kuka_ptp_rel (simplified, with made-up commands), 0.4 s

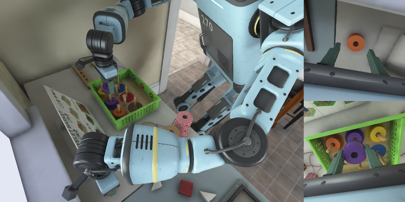R joints 100 3 -85 67 73 -87 42, 547 23 819, 1 1 -100, 36 -93 0, 48. L joints 82 40 -59 64 64 -85 38, 594 380 754, 0 0 -100, 35 -94 0, 65. Torso joints 411. Base. Camera 534 567 1327, -22 -63 -75, -96 26 6

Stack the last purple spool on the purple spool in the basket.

R: PTP_REL {A1 -0.54, A2 -0.19, A3 -0.19, A4 -0.62, A5 -0.38, A6 0.55, A7 -0.34}
R: GRIP(43.4)
L: PTP_REL {A1 -0.29, A2 -0.73, A3 -0.08, A4 -1.34, A5 -0.34, A6 0.79, A7 -0.52}
